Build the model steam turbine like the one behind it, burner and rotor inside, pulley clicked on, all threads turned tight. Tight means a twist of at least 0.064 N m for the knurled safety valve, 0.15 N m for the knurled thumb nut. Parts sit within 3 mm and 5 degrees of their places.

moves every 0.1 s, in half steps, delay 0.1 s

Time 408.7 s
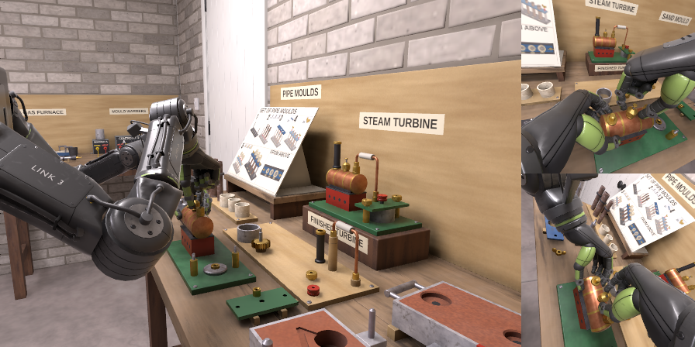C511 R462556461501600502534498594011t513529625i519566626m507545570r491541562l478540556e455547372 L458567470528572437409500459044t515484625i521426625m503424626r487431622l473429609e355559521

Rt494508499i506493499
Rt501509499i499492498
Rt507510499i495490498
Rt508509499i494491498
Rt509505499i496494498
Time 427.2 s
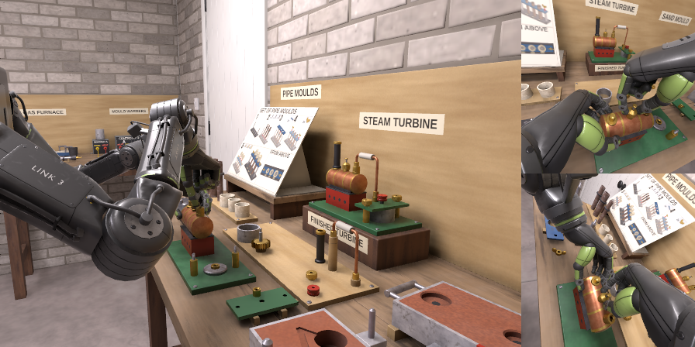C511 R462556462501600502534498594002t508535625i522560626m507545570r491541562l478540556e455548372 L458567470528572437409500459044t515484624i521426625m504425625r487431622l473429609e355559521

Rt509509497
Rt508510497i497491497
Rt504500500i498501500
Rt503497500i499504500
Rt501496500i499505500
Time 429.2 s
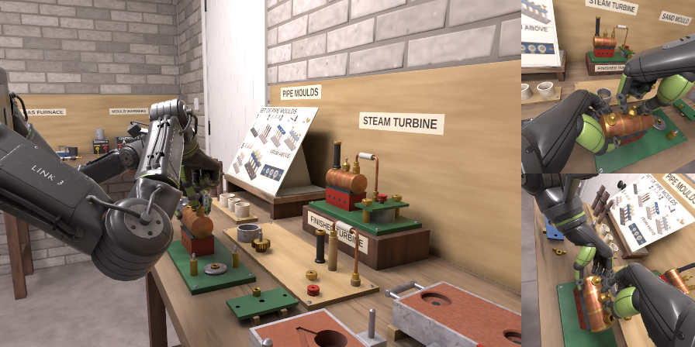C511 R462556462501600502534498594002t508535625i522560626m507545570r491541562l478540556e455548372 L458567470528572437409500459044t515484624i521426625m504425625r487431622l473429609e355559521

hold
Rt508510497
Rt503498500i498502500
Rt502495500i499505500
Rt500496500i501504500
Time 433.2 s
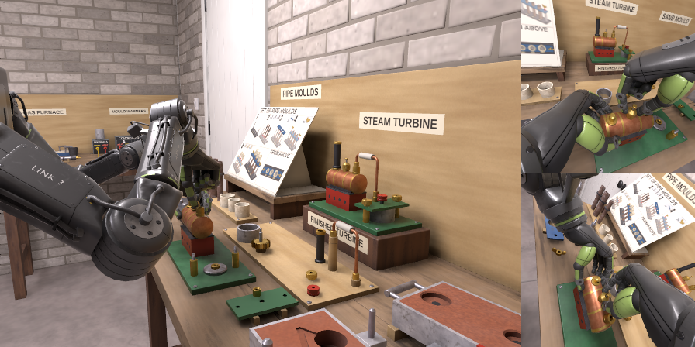C511 R462556462501600502534498594004t510534625i520561626m507545570r491541562l478540556e455548372 L458567470528572437409500459044t515484624i521426625m504425625r487431622l473429609e355559521

Rt504500500i497500500
Rt503497500i498503500
Rt502496499i499505499
Rt499497499i502503499
Rt493499500i507501500
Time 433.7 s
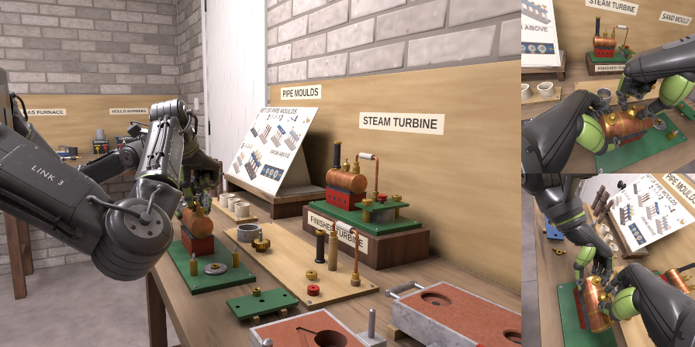C511 R461556462501600502534498594009t516531625i515564625m507545570r491541562l478540556e455548372 L458567470528572437409500459044t515484624i521426625m504425625r487431622l473429609e355559521

Rt487503500i511497500
Rt486506500i512494500
Rt492507500i507493500
Rt500508499i501492499
Rt507510499i496490498
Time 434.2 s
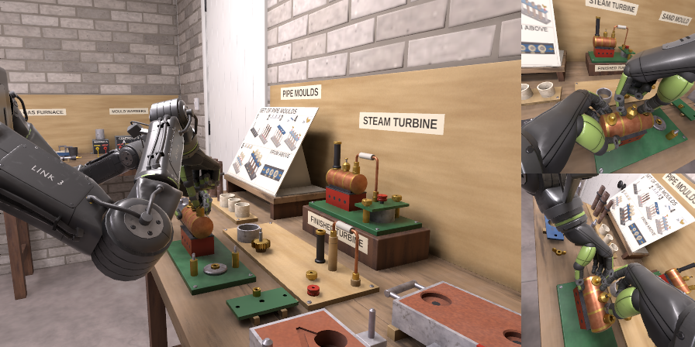C511 R461556462501600502534498594004t502534625i529561625m507545570r491541562l478540556e455548372 L458567470528572437409500459044t515484624i521426625m504425625r487431622l473429609e355559521

Rt508510499i494490498
Rt508506500i495494499
Rt509505499i496494498
Ri496494497
Rt510506498i496494497
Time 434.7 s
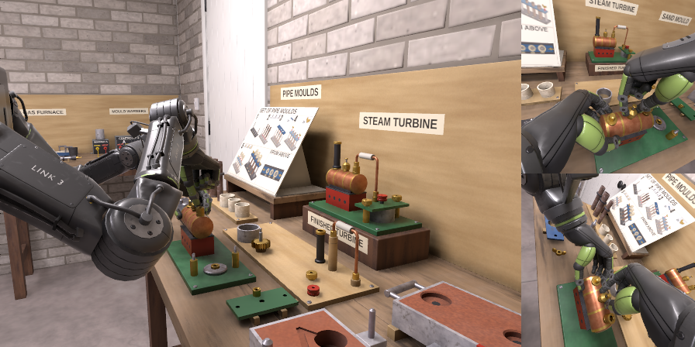C511 R462556462501600502534498594000t505537625i525557626m507545570r491541562l478540556e455548372 L458567470528572437409500459044t515484624i521426625m504425625r487431622l473429609e355559521

Rt510507498i495494497
Rt511508497i495493497
Ri495492497
Rt509509497i496491497
hold
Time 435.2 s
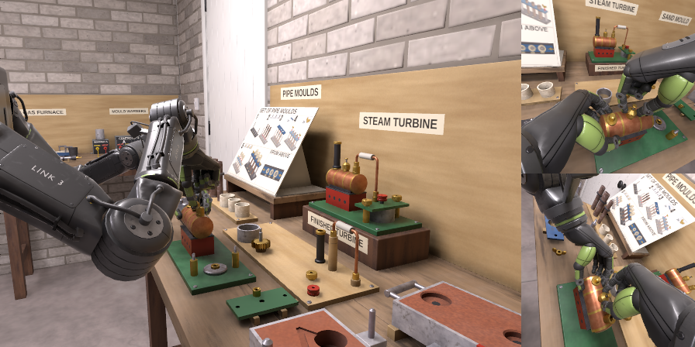C511 R461556462501600502534498594005t512533625i518561626m507545570r491541562l478540556e455548372 L458567470528572437409500459044t515484624i521426625m504425625r487431622l473429609e355559521

Rt503499500i498502500
R498498498t502496500i499505500
Ri500505500
Rt496498500i505502500
Rt489501500i510499500
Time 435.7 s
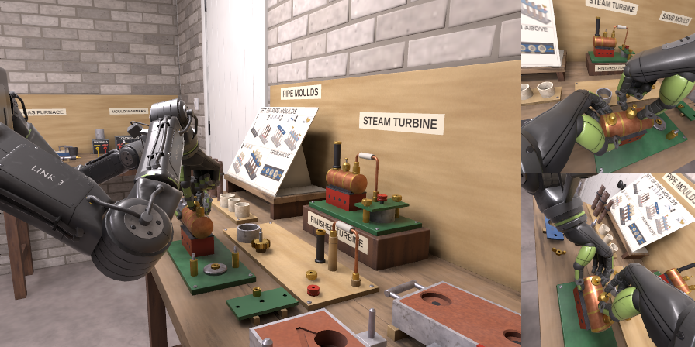C511 R462556462501600502534498594010t516530625i515565626m507545570r491541562l478540556e455548372 L458567470528572437409500459044t515484624i521426625m504425625r487431622l473429609e355559521

Rt486505500i513495500
Rt490507499i510493499
Rt497508499i503492499 Lt499486498i499508499m501505499
Rt504509499i497491498
Rt508510499i494490498
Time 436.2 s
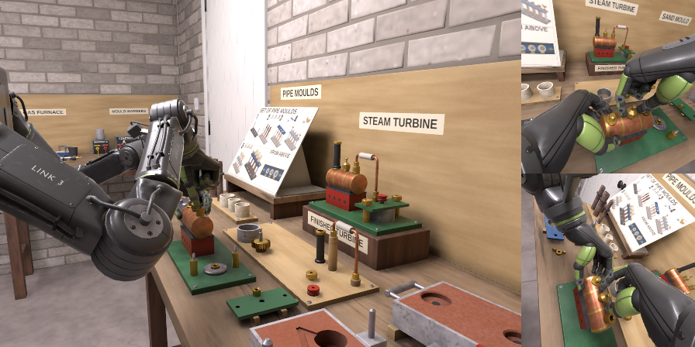C511 R462556462501600502534498594001t502535624i529559625m507545570r491541562l478540556e455548372 L458567470528572437409500459044t515484624i521426625m504425625r487431622l473429609e355559521

Rt509506500i495493499
Ri496494498
Rt509506499i496494497
Rt509506498i496494497
Rt510507497i495494497
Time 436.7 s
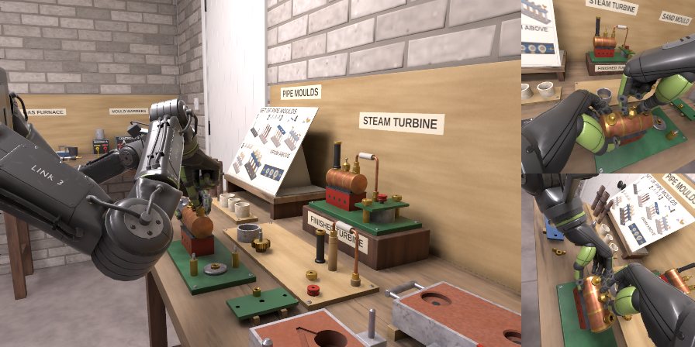C511 R462556462501600502534498594000t506536625i525558626m507545570r491541562l478540556e455548372 L458567470529572437409500459044t515484624i521426625m504424626r487431622l473429609e355559521

Rt511507497i495493497
Ri495492497
Rt511509497i496492497
hold
Rt507498500i498502500
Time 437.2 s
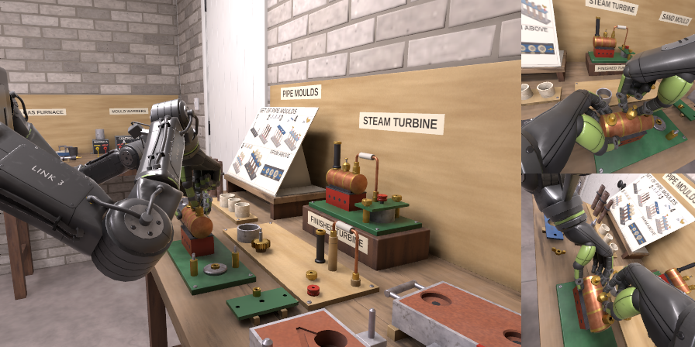C511 R462557461501600502534498594003t510535624i518560626m507545570r491541562l478540556e455548372 L458567470529572437409500459044t514484624i521426625m505424626r487430622l473429609e355559521

Rt506495500i498505500
Rt505495500i498506500 Lt502486498m500505499
Rt499497500i502503500
Rt492500500i508500500
Rt487504500i512496500
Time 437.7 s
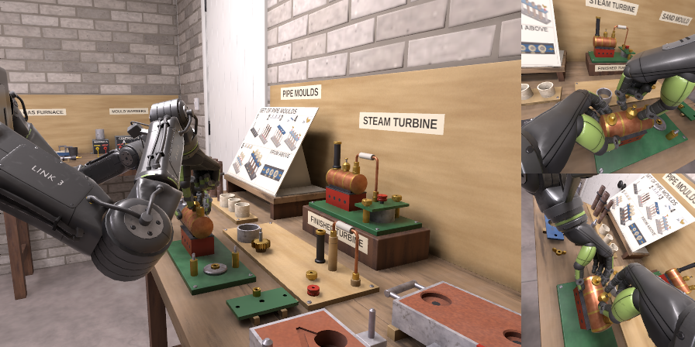C511 R461556462501600502534498594011t515529624i517566626m507545570r491541562l478540556e455548372 L458567470528572437409500459044t516484624i521426625m504424626r487431622l473429609e355559521

Rt487507500i512494500
Rt494507500i506493499
Rt502509500i500492499
Rt508510499i495490498
Rt508509499i494491498
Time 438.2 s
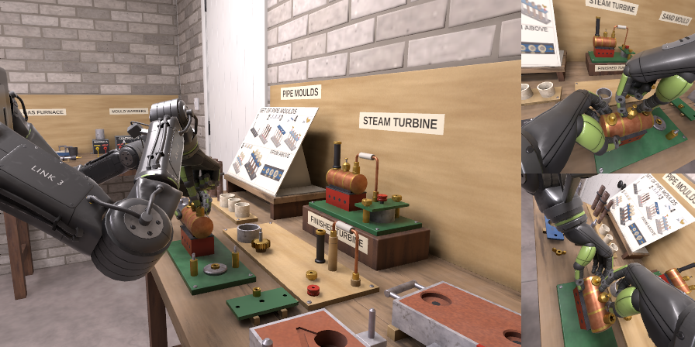C511 R462556462501600502534498594000t502537624i529558625m507545570r491541562l478540556e455548372 L458567470528572437409500459044t516484624i521426625m504425626r487431622l473429609e355559521

Rt508506499i495494498
Rt508505499
Rt509505499i497494498
Ri496494497
Rt510506498
Ri496494497
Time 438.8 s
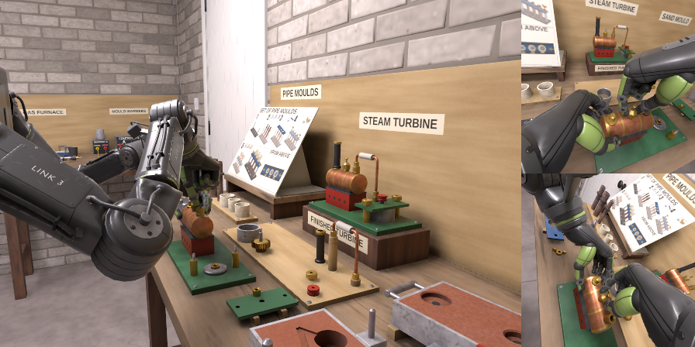C511 R461556462501600502534498594000t505537624i524557626m507545570r491541562l478540556e455548372 L458567470528572437409500459044t516484624i521426625m504424626r487431622l473429609e355559521

Rt511507498i496494498
hold
hold
Rt507505499i499496498
Rt505499500i500502499
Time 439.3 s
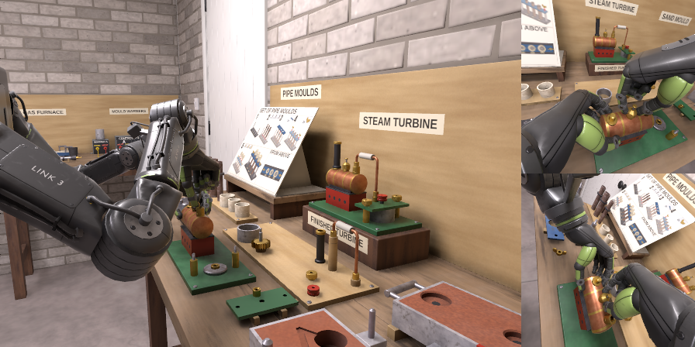C511 R461557462501600502533498594003t507534624i520560626m507545570r491541562l478540556e455548372 L458567470528572437409500459044t516484624i521426625m504424626r487431622l473429609e355559521

Rt503495500i500505500
Ri500505500
Rt503496500i499503500
Rt503498500i498502500
Rt503499500i497501500
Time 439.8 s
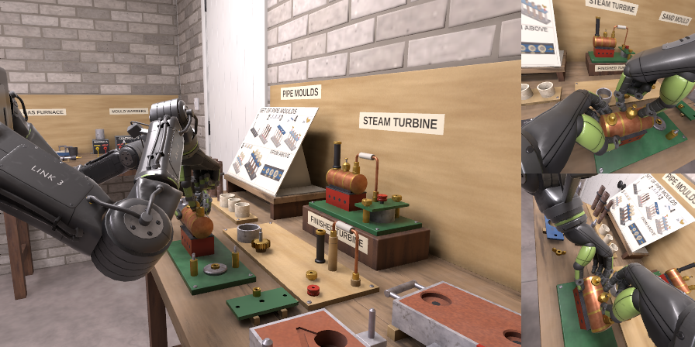C511 R461556462501600502534498594011t511529624i519566625m507545570r491541562l478540556e455548372 L458567470528572437409500459044t516484624i521426625m504424626r487431622l473429609e355559521

Rt499500500i500499500
Rt501499500i499499500m500499502r500500502l500500501 Lt499486498m500505499r501501500
Ri498500500m500499504r500499503l501499503
hold
Rt501505500i499496500r499500502
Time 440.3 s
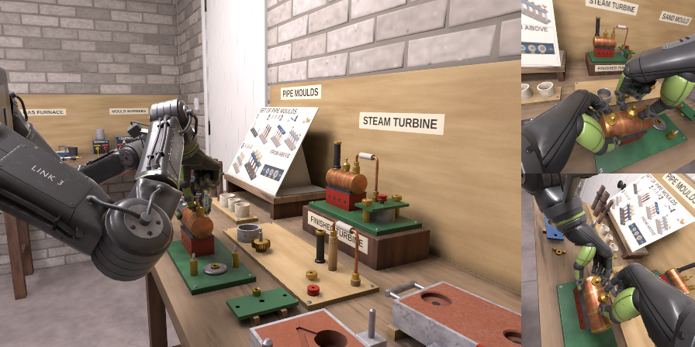C511 R462556462501600502534498594012t514528624i516566625m507544573r491540564l479540558e455548372 L458567470529572437409500459044t515484624i521426625m504424626r488431622l473429609e355559521

Ri500495500
Ri500495500r500500501l500500501
Rt500499500i500496500
Rt502522492i504477491m500500499r500500499l500500499
Rt506543476i509458474m500500497r500500497l500500497
Rt510554460i513449456
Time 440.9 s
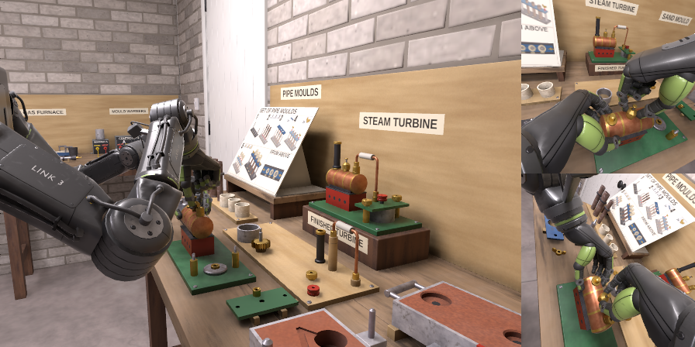C511 R462557462501600502534498594004t515533624i516560626m507544573r490540565l479539559e455548372 L458567470528572437409500459044t515484624i521426625m504424626r488430622l473429609e355559521

Rm500500497r500500497l501500497
Rt510553460i513449457m500500497r500500497
Rt509548463i513446458m500500497l501501498
Rm500500497r500500497l500500498
R500498500
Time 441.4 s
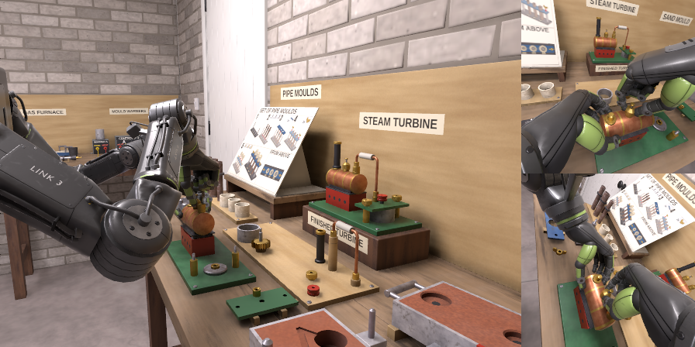C511 R461556461501600502534498594000t514542621i515567624m507544568r490540561l479540555e455548372 L458567471529572437409500458044t516483624i521425625m504424626r488430622l473429609e355559521

Rt510544465i514442458m500500497r500501497l500500498
R498498498
Rm500500497r500501498l500501498
hold
Rm500501498r499501499
hold
Rr499501499l500501499
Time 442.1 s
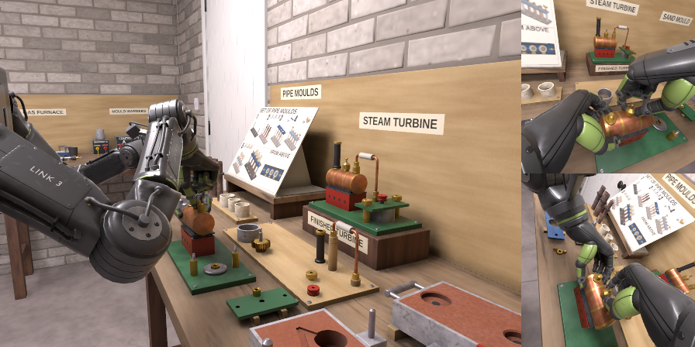C511 R461557461501600502534497594000t514544620i515569624m507545563r490542556l478541551e455548371 L458567471529572437409500458044t516483624i521425625m504424626r488430622l473429609e355559521

R498496498
hold
R500498498500500500500
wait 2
R498496500
R498496500500500500500
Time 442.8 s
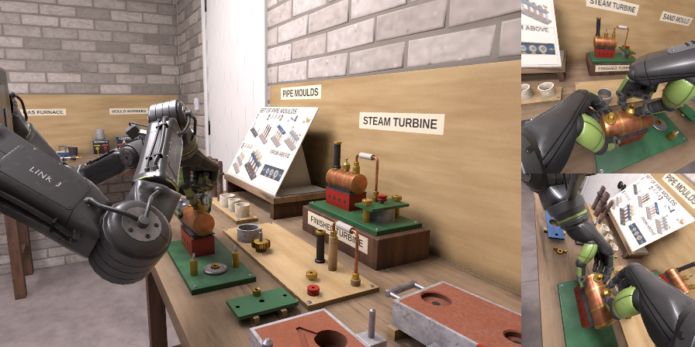C511 R461557460501600503533497594000t514544620i515569624m507545563r490542556l478542551e454548371 L458567471529572437409500458044t516483624i521425625m504424626r488430622l473429609e355559521

hold
hold
Lt497487498i500509498m500506498
R498496498
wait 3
R500496498500500500500
hold
hold
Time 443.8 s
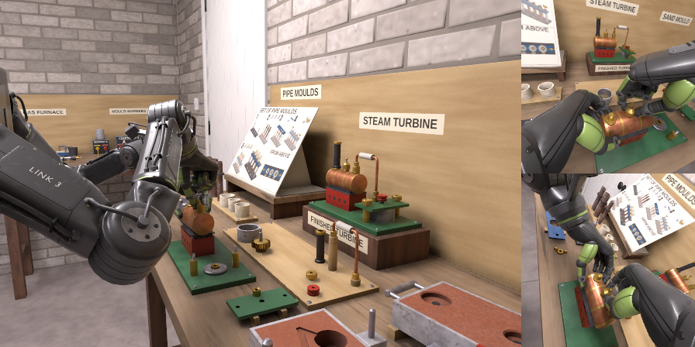C511 R461557460501600503533497594000t515545620i515570624m507545563r490542556l478542551e454548371 L458567471529572437409500459044t516483624i521425625m504424626r488430622l473429609e355559521

hold
R500496500500504500500
R500496500500508500500
R498496498500508500500
R500496498500508500500
R500496498500508500500
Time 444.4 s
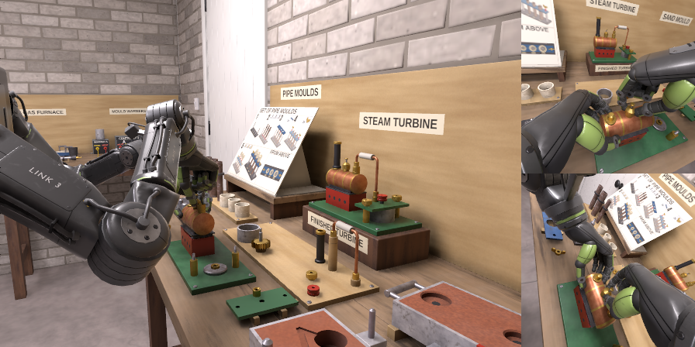C511 R461557460501600503537496593000t514545620i515570624m507545563r490542556l478542551e454549371 L458567471529572437409500459044t516483624i521425625m504424626r488430622l473429609e355559521

R500496500500508500500
R500496500500510500500
R500496498498508500500
R500496498498508500500
R500496498500506500500
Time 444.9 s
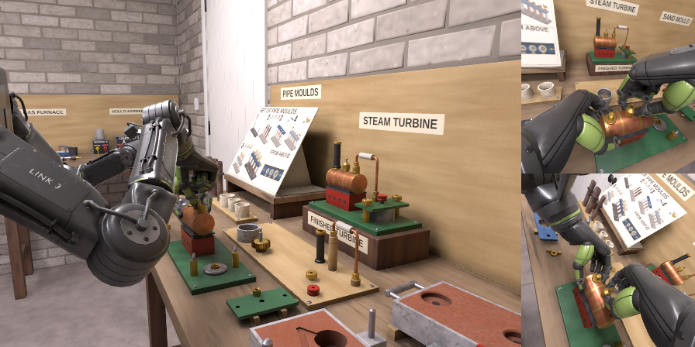C511 R461557460501600503544496590000t513545620i515570624m507545563r490542556l478542551e454549372 L458567471528572437409500459044t516483624i521425625m504424626r488430622l473429609e355559521

R500496498500504500500
R500496498498504500500
R500496498498504500500
R500496498500504500500
R500496498500504500500
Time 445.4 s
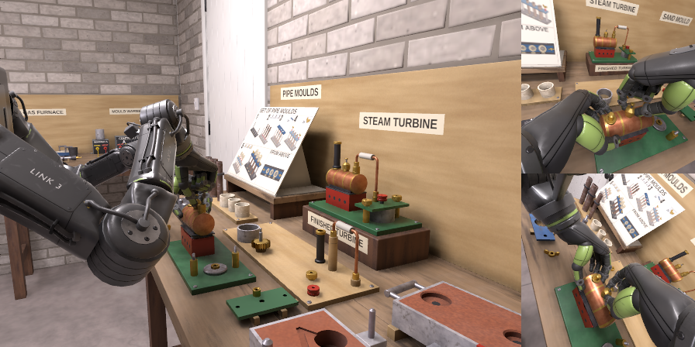C511 R461557460501600503546496589000t512545620i515570624m507545563r490542556l478542551e453549372 L458567471528572437409500459044t516483624i521425625m504424626r488430622l473429609e355559521

R502496498498504500500
R500496498498504500500
hold
R500496498500504500500
Rt513540467r500501499
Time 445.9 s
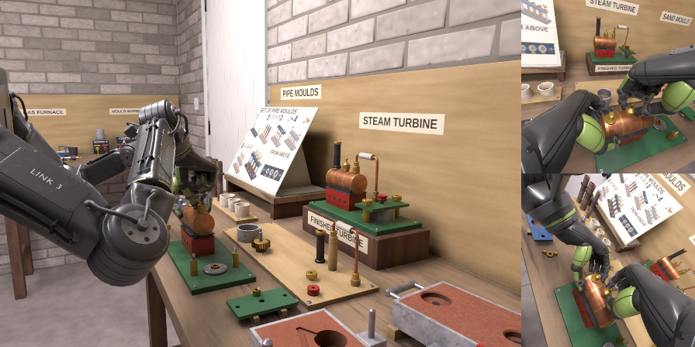C511 R461557460501600504549496587000t512546620i515570624m507545563r490542556l478542551e453550372 L458567471528572437409500459044t516483624i521425625m504424626r488430622l473429609e355559521

hold
R502496498498504500500
hold
R500496498498504500500 Lt496488498r500502499
R498498498500500500500t514541466i515440458 L498498498500500500500
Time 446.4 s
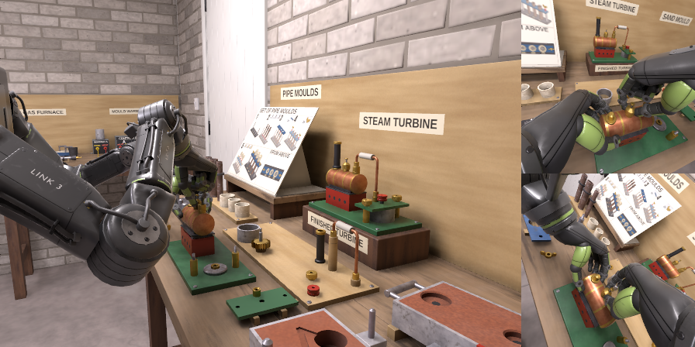C511 R461557460501600503551496586000t512545620i516570624m507545563r490543556l478542551e453550373 L458567471528572437409500459044t516483624i521425625m504424626r488430622l473429609e355559521

hold
hold
hold
hold
Rt507530481i509455480
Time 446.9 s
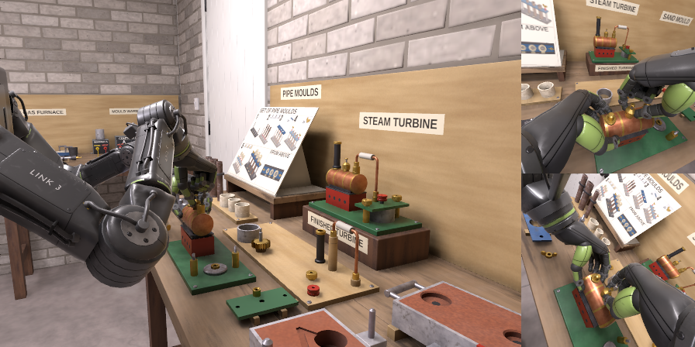C511 R461557460501600504550496586000t515545620i515570624m507545563r490543556l478542551e453550372 L458567471528572437409499459044t514483624i521425625m504424626r487430621l473429609e355559521

Rt501508497i501488498
Rt499499500i500502500 Lt499487498i500508499r500501500
Rt500499499i500506500
Rt501494499i500508500m500500501r500500501l500500501
Rt501483501i500508500m500499505r500499504l500499504
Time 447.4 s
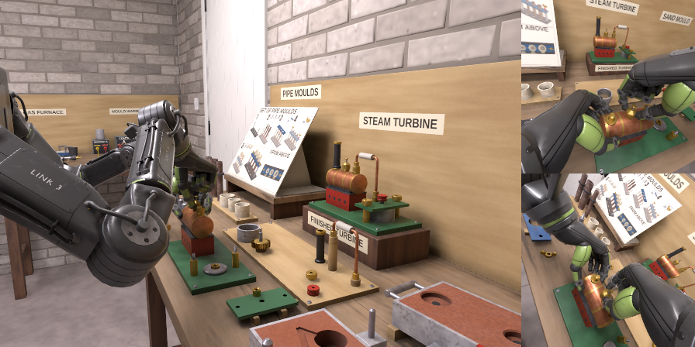C511 R461557460501600504550496586003t514540622i515571624m507545563r490543556l478542551e453550373 L458567471528572437409500459044t514483624i521426625m504424626r487430621l473429609e355559521

Rt501480502i500502500m500499506r501497505l500499503
Rt501486503i501497501m499500506r500498506l501498505
Rt500495502i500494501m499500506r500500504l500500503 Lt501487499
Rm500499505r500500504l500500503
Rr500500502l500500502
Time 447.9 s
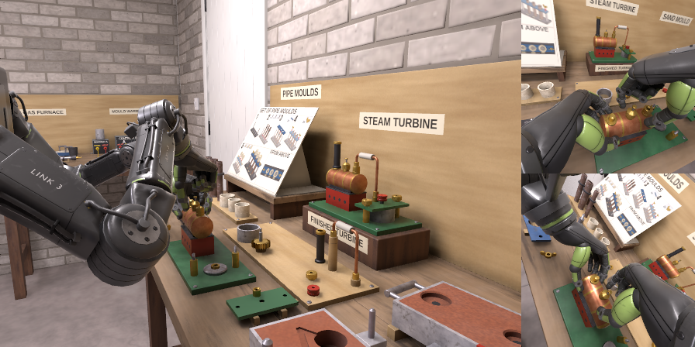C511 R461557460501600504551496586024t515520624i515574625m506544571r490540562l478540556e453550373 L458567471529572437409500458044t514484624i521426625m504424626r487430622l473429609e355559521

Rt500501500i500499500m500500502r500500502
Rr500500502
Rl501500501 Lt502486498
hold
hold
Rl500499501
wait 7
Lt503485498
hold
hold
R498498498500496500500
R498498498500494500500
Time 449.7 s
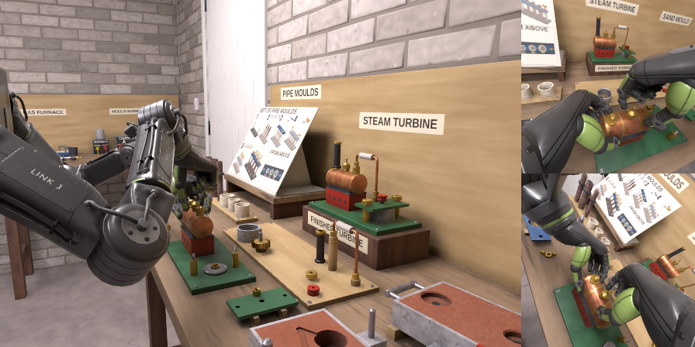C511 R461557461501600503550496586021t515521624i515572626m506543574r490540566l478539560e453550373 L458567471528572437409500459044t515484625i521426625m504424626r487430622l473429609e355559521

R500498498500492500500
R500498498500492500500
R498498498502492500500
R498498496502492498500
R498498496500492500500
